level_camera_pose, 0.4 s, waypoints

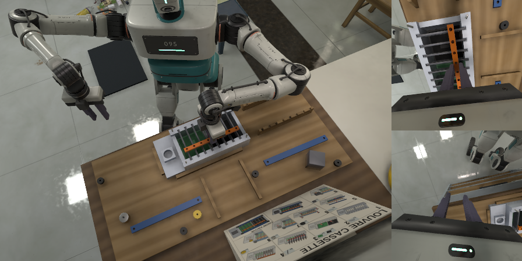R -437 855 499, 0 100 0, 100 0 3, 40. L -2 909 415, 0 100 0, 40 0 -92, 15. Base. Camera 1006, -6 89 44, 100 7 0
R391714375500600500600500503040 L499727354500600500540500408015 B500500500

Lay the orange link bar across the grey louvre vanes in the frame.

L499731354500600500540500408010 B499500500
